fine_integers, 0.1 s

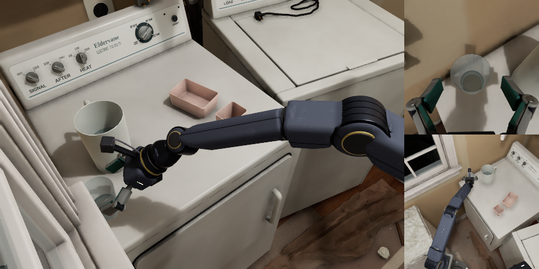R 849 -45 1007, 77 18 -62, 23 -97 0, 96. Camera 568 303 1618, 12 -65 -75, -99 -15 -3
84931,-4461,100732,-27190,-3112,-13207,9597

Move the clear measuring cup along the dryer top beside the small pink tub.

86352,-4136,99594,-27186,-3087,-13268,9600
